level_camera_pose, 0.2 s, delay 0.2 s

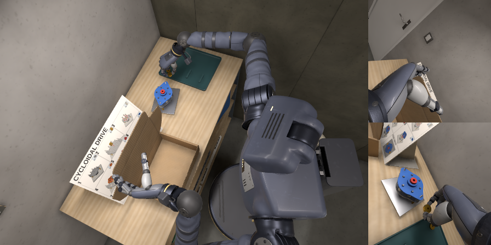R -196 1078 752, -4 100 0, -95 -4 -31, 10, tips 15 29 124, 15 63 125, 7 45 63, -10 43 56, -22 41 51. L -254 749 180, -51 5 86, 82 -27 51, 96, tips 15 12 123, 21 -106 124, 4 -106 125, -13 -107 122, -28 -104 102. Base. Camera 1198, -10 91 40, 99 11 0
R451770438496600500405496469010t500500500i500500500m500500500r500500500l500500500 L437687295449505586582473551096t500500500i500500500m500500500r500500500l500500500 B500500500

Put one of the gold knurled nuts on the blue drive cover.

R444766416497600499406496467000t501515496i502487496r500501500
